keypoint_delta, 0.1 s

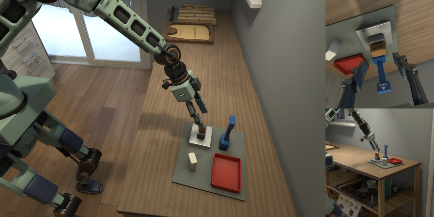R 149 562 509, 49 86 -14, 27 0 96, 68. Camera 707, 0 71 70, 100 1 0

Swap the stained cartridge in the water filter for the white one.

R487507506498502499498502499
